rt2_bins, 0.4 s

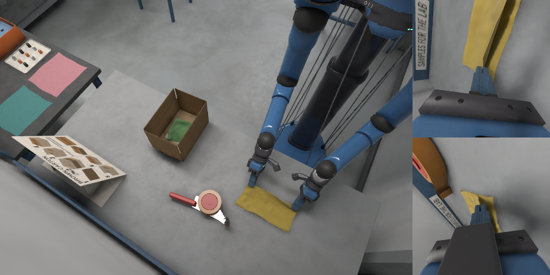R 526 -145 36, 70 12 -70, -71 12 -69, 2. L 523 70 37, 70 -12 -70, -71 -12 -69, 2. Base. Camera 886 -109 1239, -35 -26 -90, -51 86 -5

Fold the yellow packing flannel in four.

0 128 128 128 128 128 128 207 127 128 128 128 128 128 212 128 128 128
